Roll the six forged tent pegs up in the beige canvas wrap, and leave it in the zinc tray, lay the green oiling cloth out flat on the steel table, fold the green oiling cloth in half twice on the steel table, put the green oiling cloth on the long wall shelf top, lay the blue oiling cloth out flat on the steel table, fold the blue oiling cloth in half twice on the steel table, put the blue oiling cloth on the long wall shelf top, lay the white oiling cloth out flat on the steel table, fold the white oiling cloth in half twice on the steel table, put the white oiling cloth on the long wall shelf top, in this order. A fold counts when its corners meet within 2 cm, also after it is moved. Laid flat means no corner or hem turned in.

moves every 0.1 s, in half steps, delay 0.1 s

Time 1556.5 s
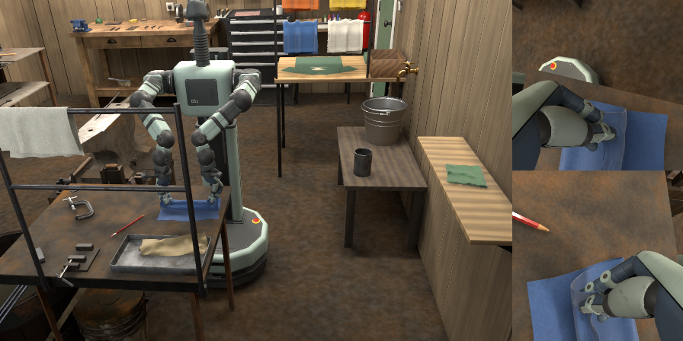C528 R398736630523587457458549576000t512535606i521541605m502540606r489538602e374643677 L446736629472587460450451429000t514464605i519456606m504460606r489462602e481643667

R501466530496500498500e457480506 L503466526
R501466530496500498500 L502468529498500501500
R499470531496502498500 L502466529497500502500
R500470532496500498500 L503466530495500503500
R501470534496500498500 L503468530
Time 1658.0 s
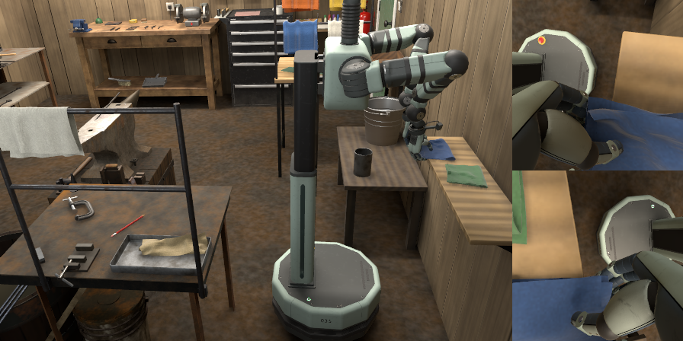C528 R663702646571562533444579474029t512518605i517560606m503560605r489561602e652600600 L664701669562562452549421463026t512480604i518441606m503441605r489441602e665601718

R498508501t500497500i500503500m500503500r500503500 L499510498t500504500i500496500m500496500r500496500
R498508501 L499508498t500504500m500496500
R497506499 L497504499
R497504499 L497502499
hold
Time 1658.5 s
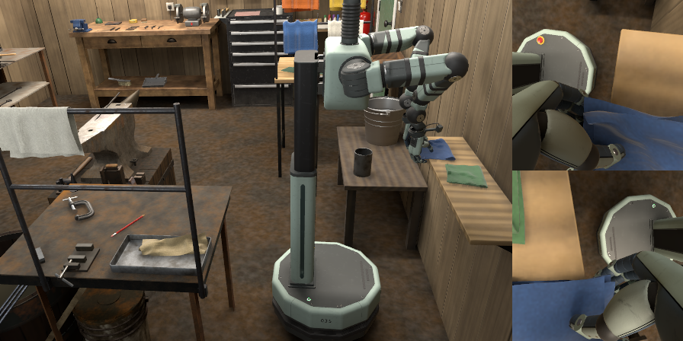C528 R663704646571562533444579474035t512515605i518563606m503563605r489564602e652602600 L664704668562562452549421463036t512485604i518437606m503436605r489437602e665603717

L498500501
hold
hold
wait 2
L496498498
hold
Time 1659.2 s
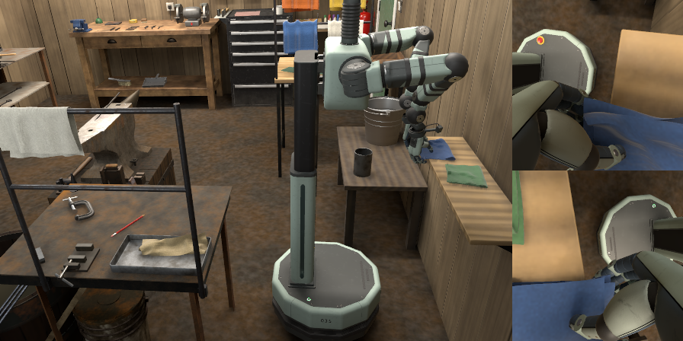C528 R663704646571562533444579474035t512515605i518563606m503563605r489564602e652602600 L664704669562562452549421463036t512485604i518437606m503436605r489437602e665603717

hold
hold
L497500499
R497502499502500499500m500501500 L497502499i500499500r500499500
R496504500 L496506500497500499500
R496506500503500501500 L496506500
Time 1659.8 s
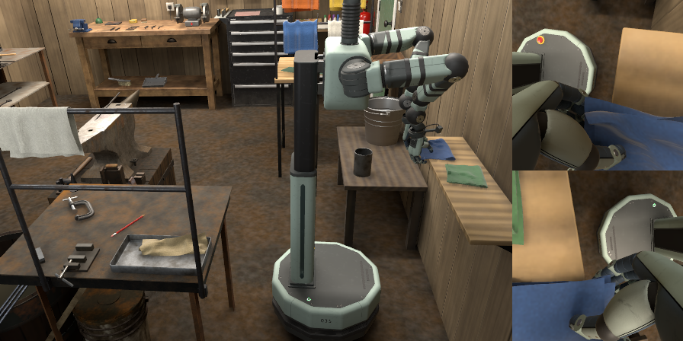C528 R663704646572561533444579475036t512515605i518563606m503564605r489564602e652602600 L664705668563561452549421463037t512485604i518436606m503436605r489436602e665604717

R496508500505500502500t500499500i500501500 L497508502497500502500
R495508498r500501500 L497508502497500502500
R496508498504500500500 L497508502497500502500
R497506499505500502500i500501500m500501500 L497506502497500502500t500501500i500499500m500499500r500499500
R497504499502500503500t500499500i500501500r500501500 L498504501498500505500
